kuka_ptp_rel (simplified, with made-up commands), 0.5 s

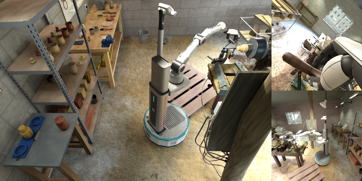R joints -9 55 42 -63 54 44, 966 18 273, 26 -23 -94, 85 -42 33, 26, tips 21 38 177, 30 86 178, 6 85 177, -18 81 172, -39 84 155. Torso joints 574. Base. Camera -969 -939 1387, 34 60 -72, 84 -53 -5

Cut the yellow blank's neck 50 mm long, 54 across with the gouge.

GRIP(11.3)
